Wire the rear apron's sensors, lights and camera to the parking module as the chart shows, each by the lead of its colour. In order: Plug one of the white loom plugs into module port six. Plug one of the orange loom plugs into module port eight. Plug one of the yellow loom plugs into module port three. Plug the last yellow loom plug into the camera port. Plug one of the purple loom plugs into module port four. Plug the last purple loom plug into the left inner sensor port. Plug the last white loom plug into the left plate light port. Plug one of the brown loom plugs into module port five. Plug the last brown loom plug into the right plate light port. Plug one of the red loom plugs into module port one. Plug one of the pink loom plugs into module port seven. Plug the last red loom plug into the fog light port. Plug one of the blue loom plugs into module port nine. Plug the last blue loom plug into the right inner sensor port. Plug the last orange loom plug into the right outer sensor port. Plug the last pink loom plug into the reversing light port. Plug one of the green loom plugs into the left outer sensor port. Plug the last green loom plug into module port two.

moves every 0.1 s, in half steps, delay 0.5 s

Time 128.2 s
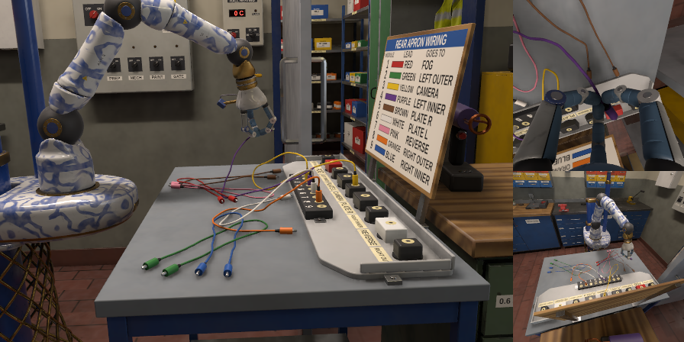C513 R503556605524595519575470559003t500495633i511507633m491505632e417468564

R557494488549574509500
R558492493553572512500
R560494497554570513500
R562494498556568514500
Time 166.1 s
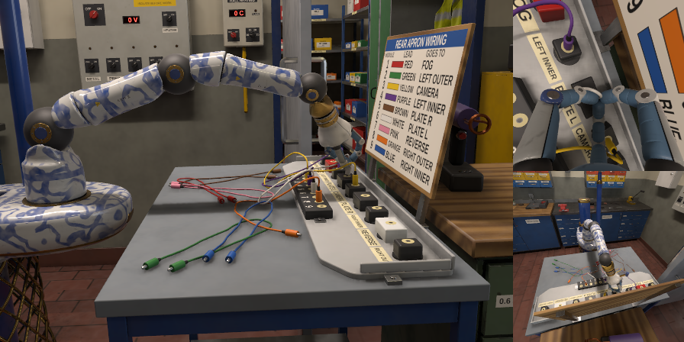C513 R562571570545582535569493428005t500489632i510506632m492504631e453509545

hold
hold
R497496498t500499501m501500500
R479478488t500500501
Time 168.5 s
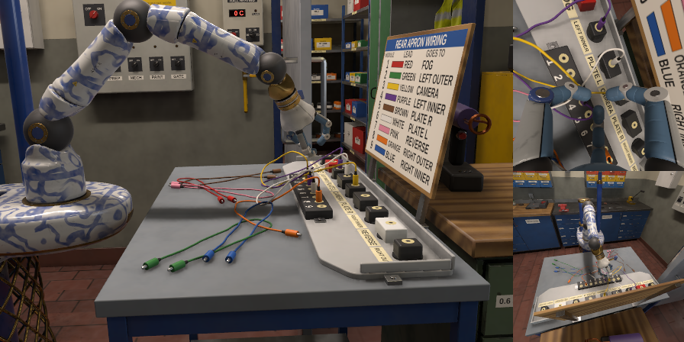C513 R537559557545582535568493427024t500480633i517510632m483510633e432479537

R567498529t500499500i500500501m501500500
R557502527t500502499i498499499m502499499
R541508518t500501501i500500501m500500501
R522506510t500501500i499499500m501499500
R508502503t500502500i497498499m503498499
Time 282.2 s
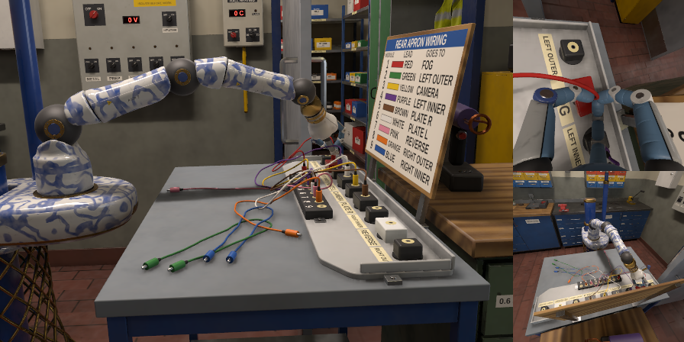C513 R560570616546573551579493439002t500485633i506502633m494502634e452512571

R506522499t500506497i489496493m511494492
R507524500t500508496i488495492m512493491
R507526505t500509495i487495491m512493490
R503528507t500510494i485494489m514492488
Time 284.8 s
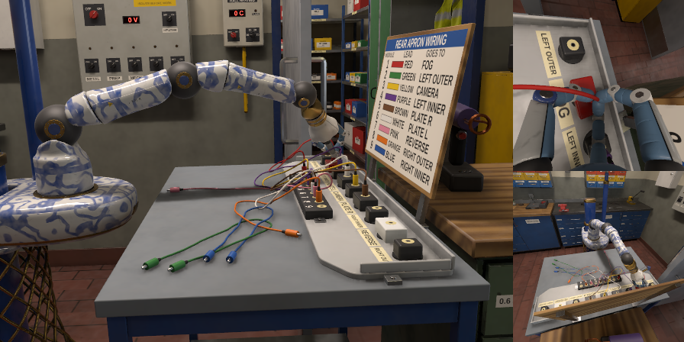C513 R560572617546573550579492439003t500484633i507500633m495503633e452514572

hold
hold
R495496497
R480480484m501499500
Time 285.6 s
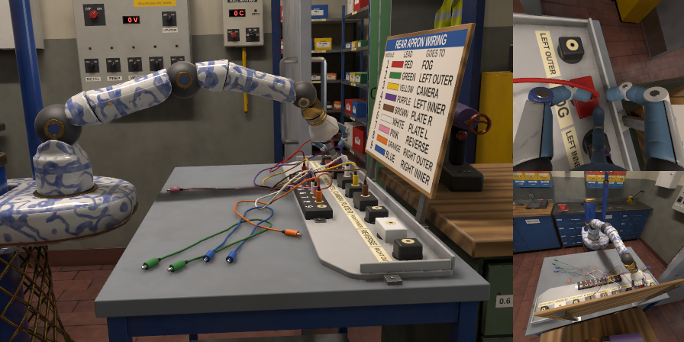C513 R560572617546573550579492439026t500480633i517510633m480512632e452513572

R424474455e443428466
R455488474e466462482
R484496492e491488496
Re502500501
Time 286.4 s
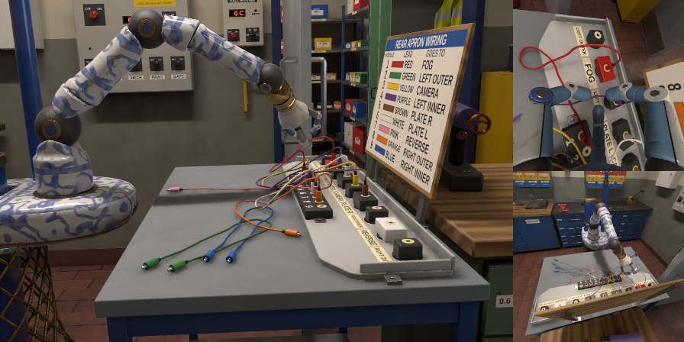C513 R537559601547573550579492439024t500480633i517510633m483510633e434481561

R428444475499504509500
R414450463495510518500
R405460452491518528500
R401472442489526538500
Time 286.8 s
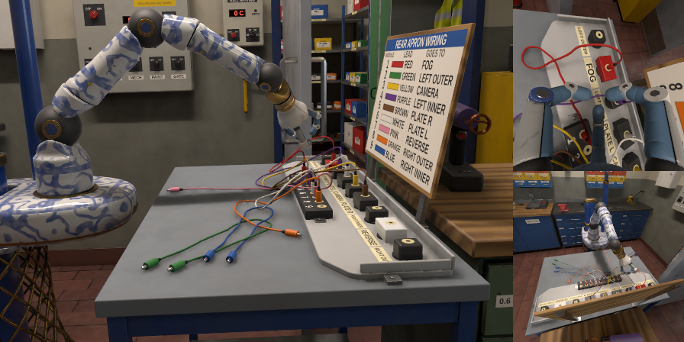C513 R537559602546573550579492439024t500480633i517510633m483510633e432479561

R405486433484534545500
R408494425479538549500
R414502417475542548500
R423510411472544544500
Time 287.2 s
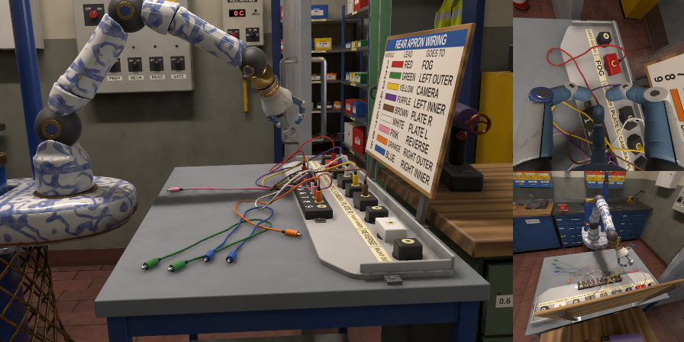C513 R521548595543578546576497435024t500480633i517510633m483510633e416467561

R434520404473542540500
R447524401475536534500
R463530402479526524500
R475532408484518516500
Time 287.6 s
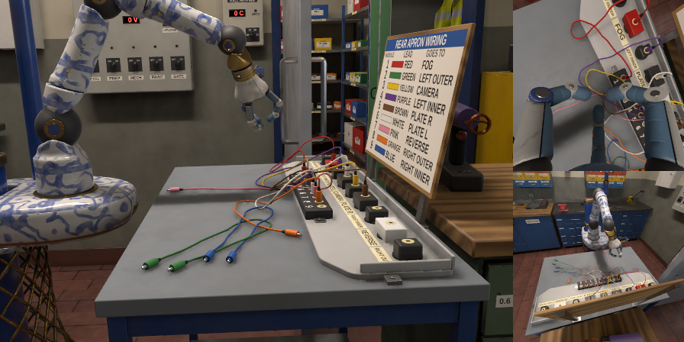C513 R500545580526593528556509417024t500480633i517510633m483510633e405462562

R485530422490512510500
R492526437
R498516464
hold
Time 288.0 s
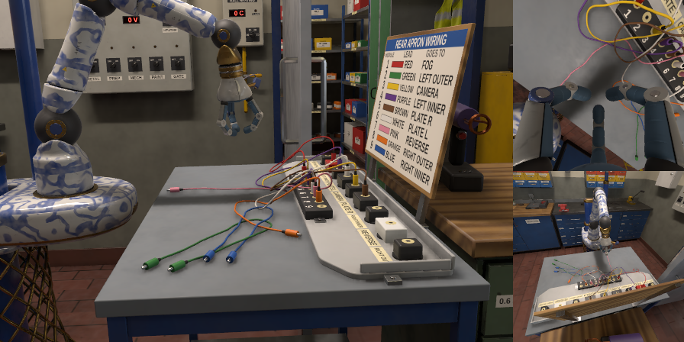C513 R486550559506600506528505404024t500480633i517510633m483510633e406462562

R500498500
hold
hold
R500500500 B500495500
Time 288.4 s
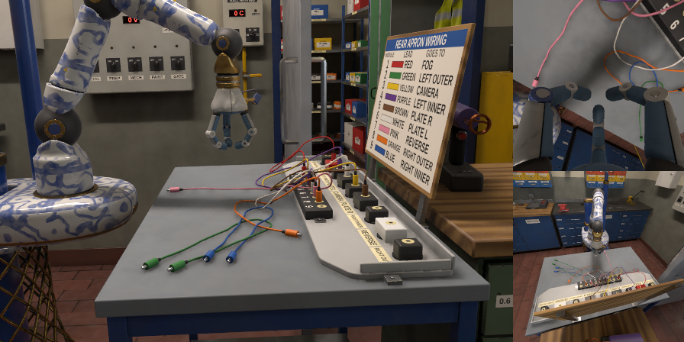C513 R483556543500600501520501402024t500480633i517510633m483510633e409464560

B500485500
B501475500
B501466500
B501458500
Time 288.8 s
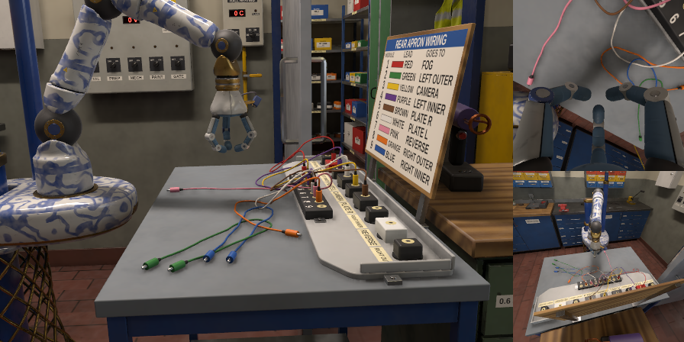C513 R483556543500600501521501402024t500480633i517510633m483510633e409464560

B501451500
B502447500
B502444500
B502442500
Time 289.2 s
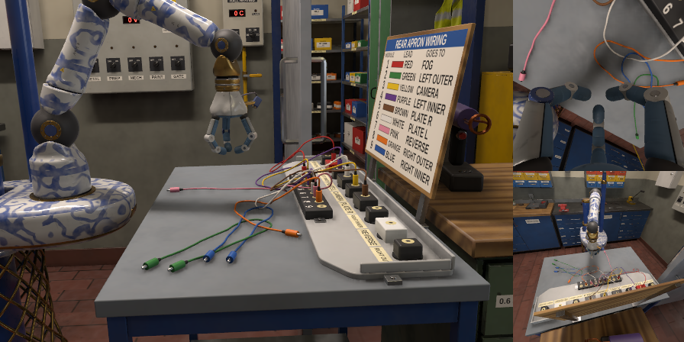C513 R484556534500600500521500402024t500480633i517510633m483510633e410464551

B502443500
B501446500
B501451500
B501457500
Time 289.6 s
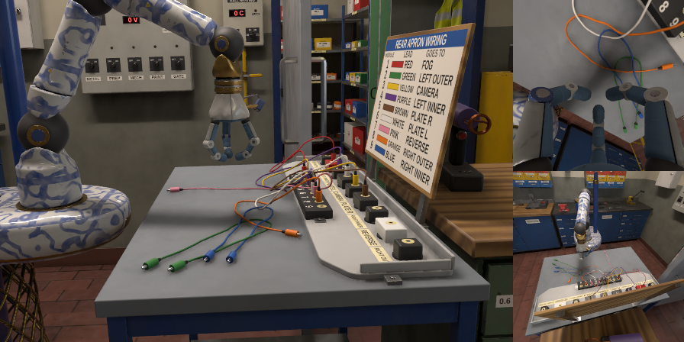C513 R485556511500600500521500402024t500480633i517510633m483510633e412464528

B501465500
B501475500
B501484500
hold
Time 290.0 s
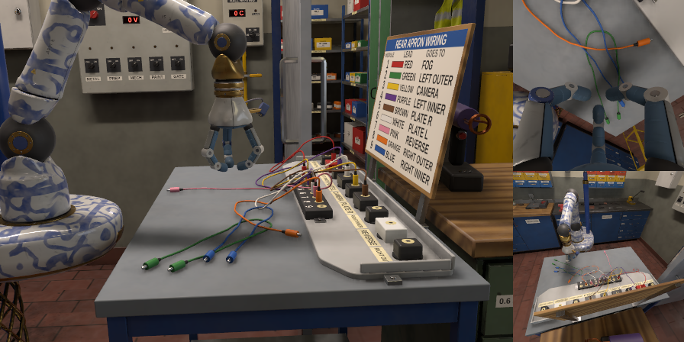C513 R487556487500600501521501402024t500480633i517510633m483510633e413464504

hold
hold
hold
R498500496
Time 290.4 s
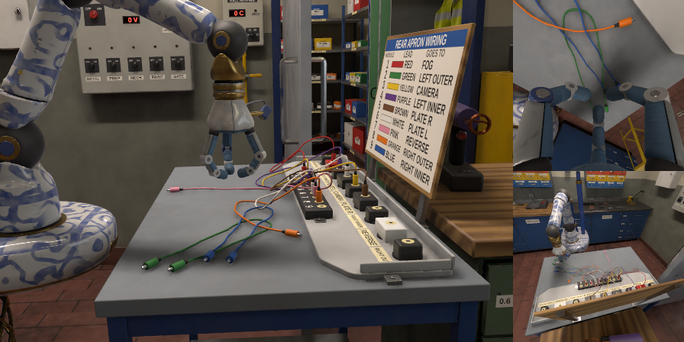C513 R488556475500600501521501402024t500480633i517510633m483510633e414464492

R489498480
R478502458
R470528441
R465556435
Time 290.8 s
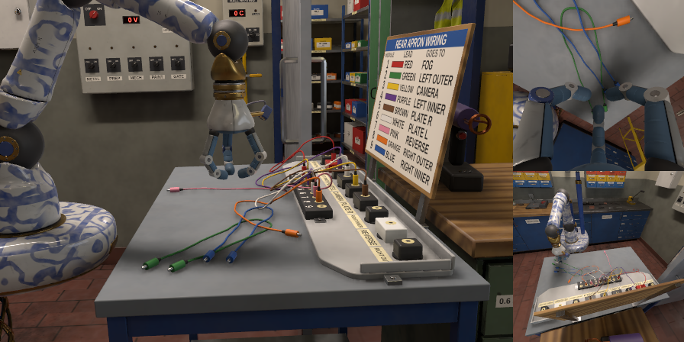C513 R488556475500600500521501402024t500480633i517510633m483510633e414464492

R467568441
R475564454
R484554467
R489544480498502499500
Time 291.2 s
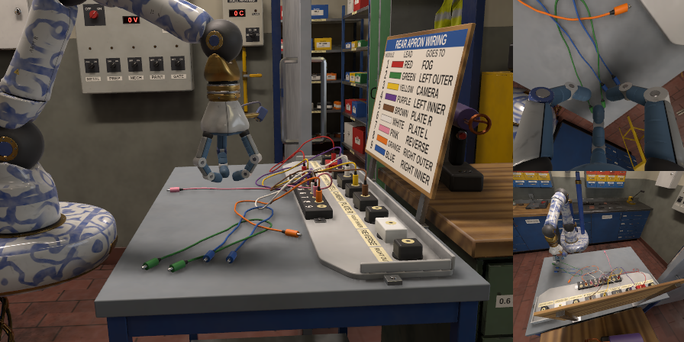C513 R484558467500600501521501402024t500480633i517510633m483510633e413463490

R496524492
hold
R500500500
hold
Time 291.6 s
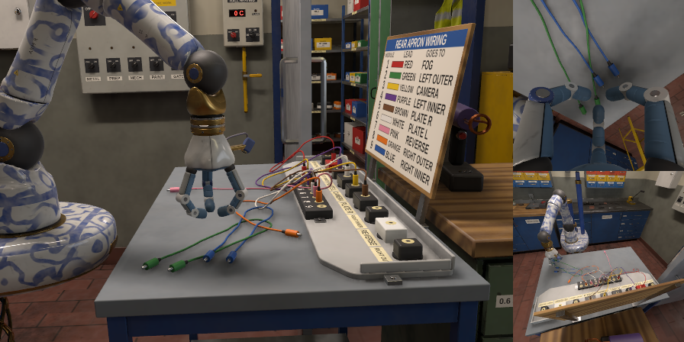C513 R478572457500600501521501402024t500480633i517510633m483510633e417465486

R499504497t500498500i502501500m497502500
R494522481500498500500t500495500i504502500m495503500
R487542462500496500500i504502500
R488554458500496500500
R488558465500496500500
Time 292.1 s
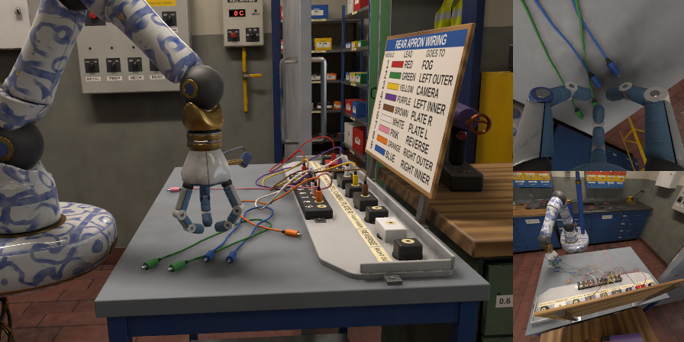C513 R478576456500600500520500402024t500480633i517510633m483510633e419466486

R491550477
R496536488
R498518496
hold
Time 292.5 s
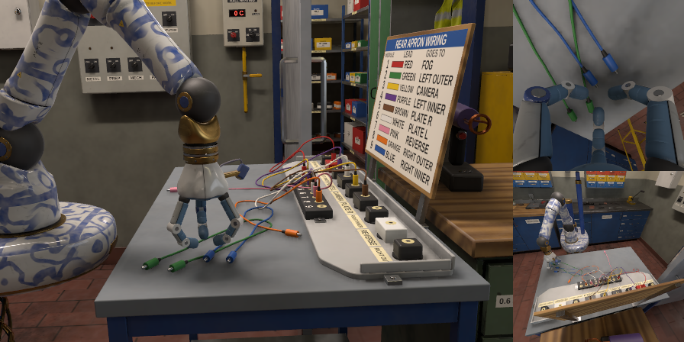C513 R476584449500600500522500402033t500475633i521512633m479513633e423469483

Ri500501501
hold
R501506503
R504504519i500501502
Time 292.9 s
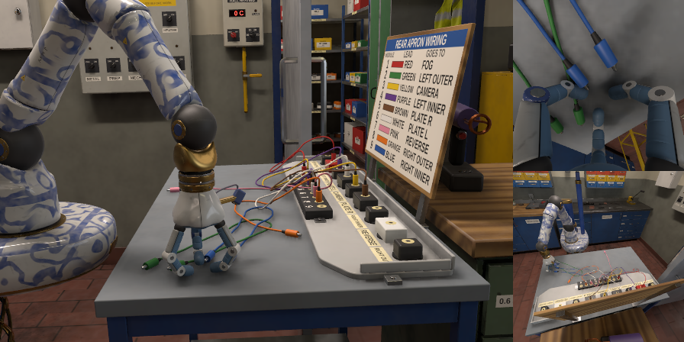C513 R475591446500600500523500403033t500475632i522512632m479512632e427472480

R507502536
R507500546m499500502
R508502549i502500502
R509502550m499500501
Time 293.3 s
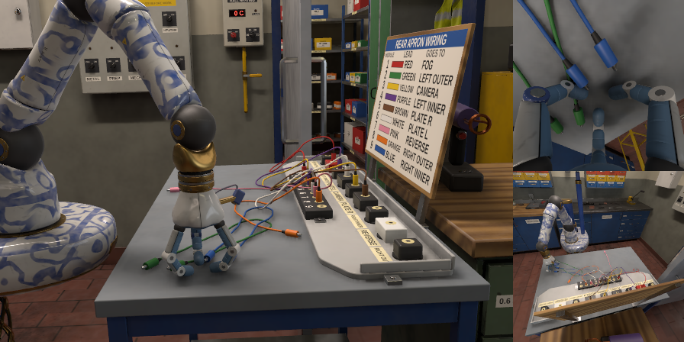C513 R475591446500600500523500403033t500475632i521512632m479512632e427472480

R509502550i503500502
R508502544m498500501
R506502538t500503501i499498501m502498501
R504502519t500501500i499498500m501499500
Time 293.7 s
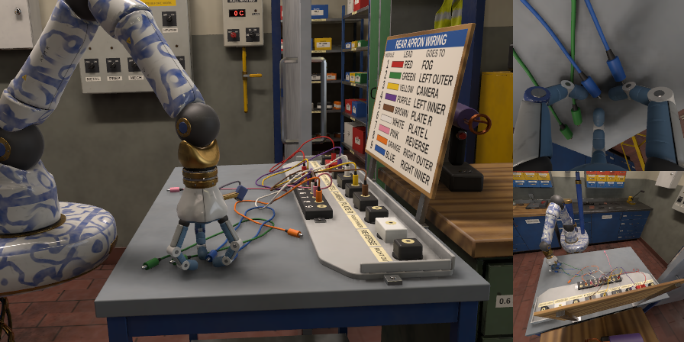C513 R476591454500600500523500403033t500475633i520513632m479513633e426471484

R499504502t500503498i496497498m504497498
R499504494t500502498i496497498m504497498
Rt500502499
R500502500
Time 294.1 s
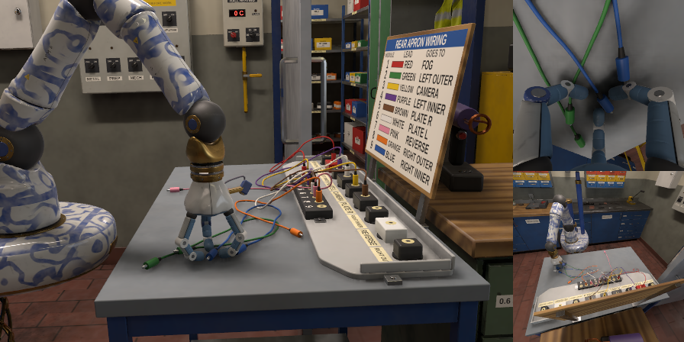C513 R478591463500600500523500403033t500476633i520513633m479513633e426470488

Rt500502500
Rm501500500
Ri499499500
Rt500501500i498499500m502499500
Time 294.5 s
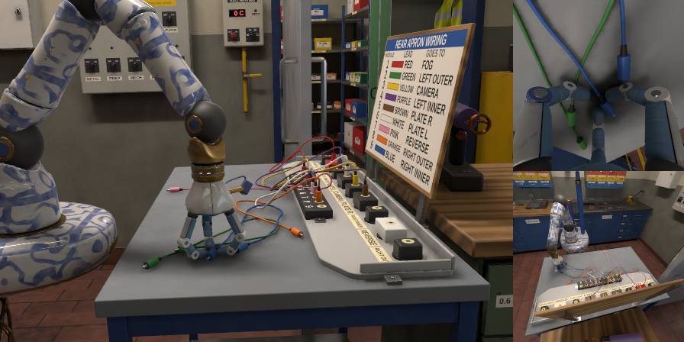C513 R478591463500600500523500403024t500479631i516509631m483510631e426470488

hold
Rt500501500
Rm502499500
Rt500501501
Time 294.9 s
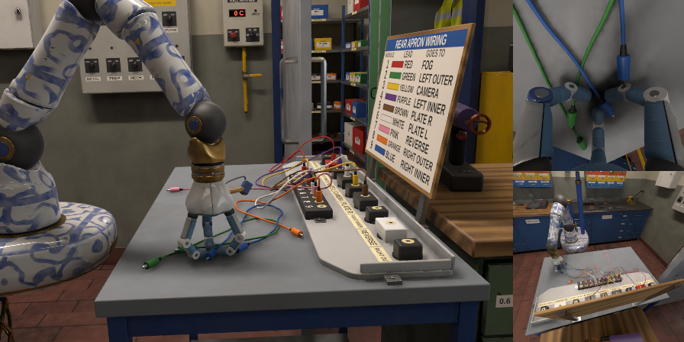C513 R478591463500600500523500403022t500480631i516509631m484509631e426470488

Ri498499500
Rt500501500
R500496500t500501500m502499500
R500490500i498499500
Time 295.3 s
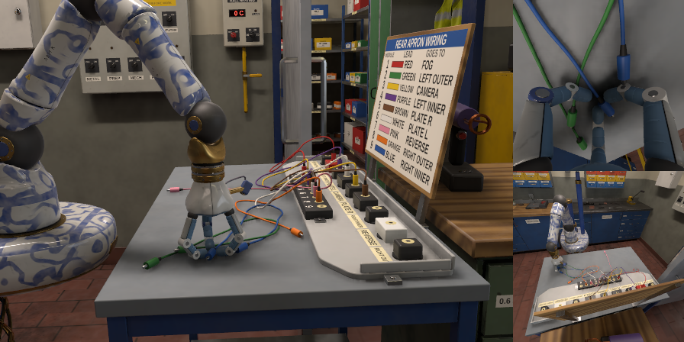C513 R478591463500600500523500403020t500481631i515508631m484509631e426470488

R500482500t500501500i497499499m503499499
R500476500t500502500
R500468500
R500464500m503499499
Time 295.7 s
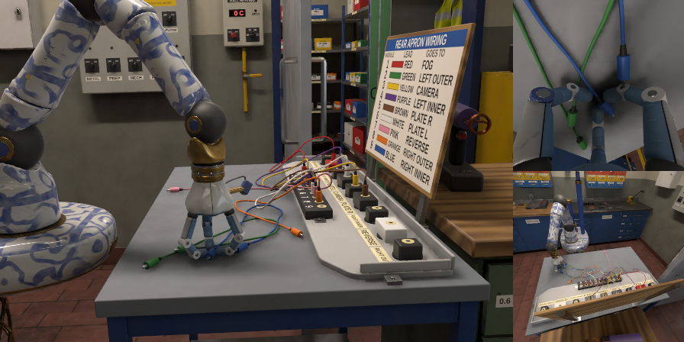C513 R478591463500600500523500403018t500482631i515508631m485508631e426470488

R500476500t500501500i497499499
hold
Rt500501500m503499499
Ri496499499
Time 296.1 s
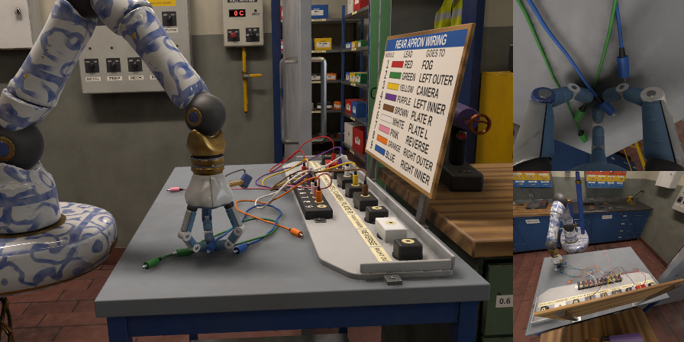C513 R478586463500600500523500403017t500484631i514507631m485508632e423468488

hold
Rt500501500m504499499
hold
Rt500502499i496499498m504499498
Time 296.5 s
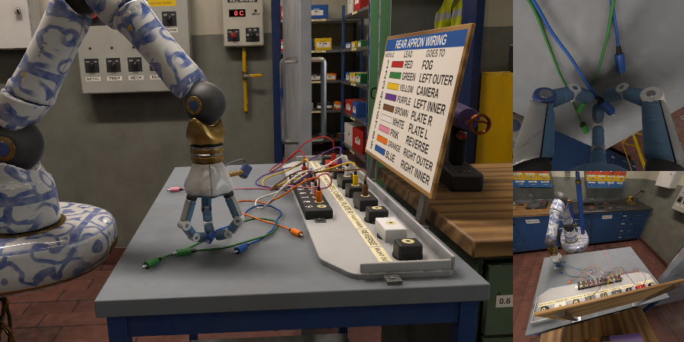C513 R478583463500600500523500403016t500485631i514507632m485508632e421467489

hold
hold
R500516500t500501500i496499499m503499499
R500532500
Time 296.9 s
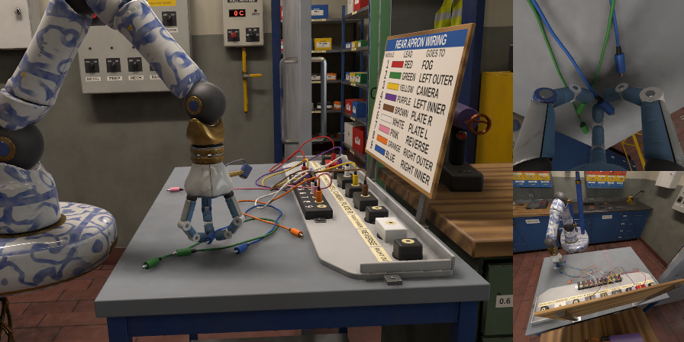C513 R478583463500600500523500403015t500485632i514507632m486507632e421467489

R500534500
R499526502
R499516502m504499498
R500510500i496499498
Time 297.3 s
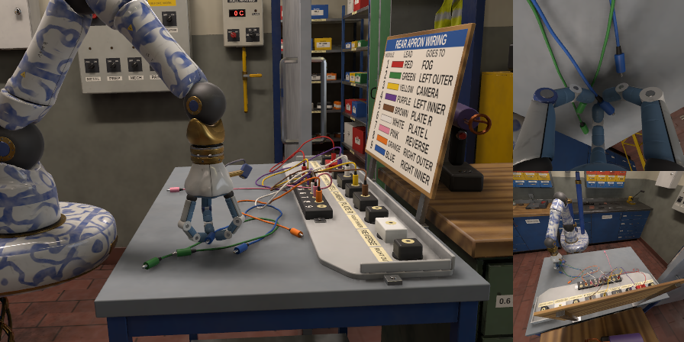C513 R478584463500600500523500403015t500486631i514507632m486507632e422468488

Rt500499500i498500499m502500499
Rt500496501i501502499m499502499
Rt500495502i503503500m498503500
Rt500494502i503503500m498503500
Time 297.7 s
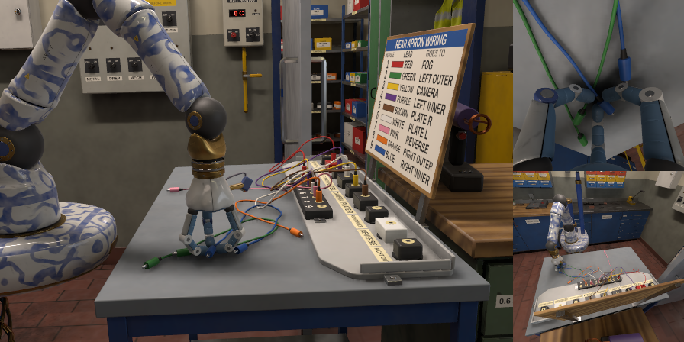C513 R478590463500600500523500403015t500486632i514507633m485507633e426470488

Rm498502500
Rt500495502
R498502506t500495503m499500500
R498504511
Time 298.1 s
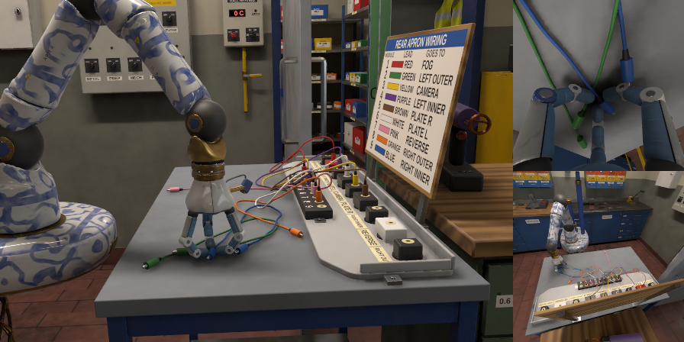C513 R478590463500600500523500403018t500484631i516508633m484509632e426470488

R499504509t500495503
R499506504t500495504
hold
hold
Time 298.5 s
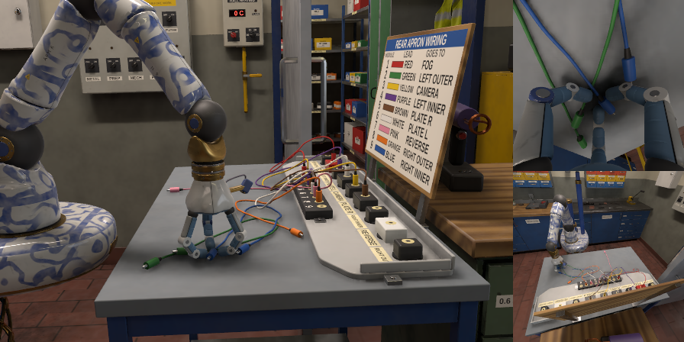C513 R478590463500600500523500403023t500481631i517510633m483510632e426470488

Rt500494505
Rt500498504i498499500m502499500
Rt500502502i496497500m504498500
Rt500502502
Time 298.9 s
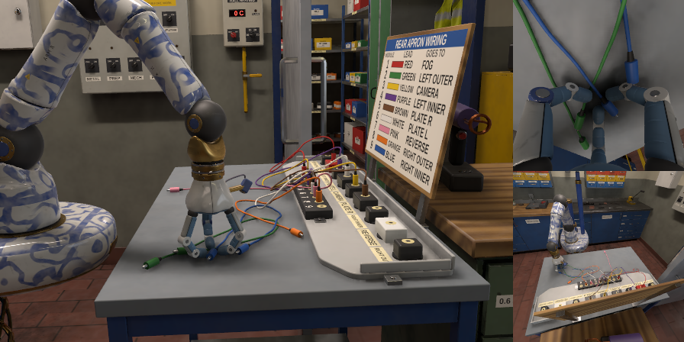C513 R478591464500600500523500403023t500481631i517510633m482510632e426470488

Rt500502502i496497500m504498500
Rt500496502i496498500m504498500
Rt500496502i496498500m504498500
Rt500499502i498499499m502499499
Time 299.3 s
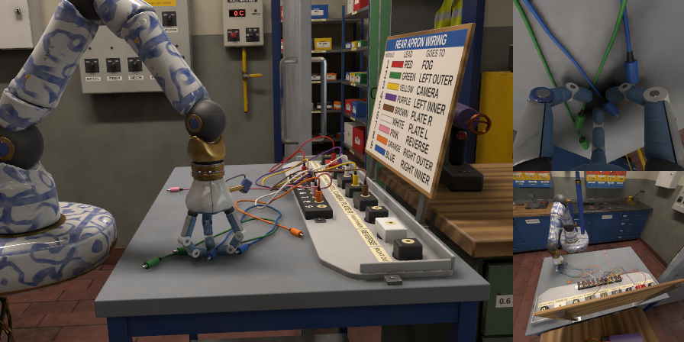C513 R478591464500600500523500403020t500483631i516509633m484509632e426470488

R500504500t500501501i497499498m503499498
Rt500502501i496499498
Rm503499498
hold
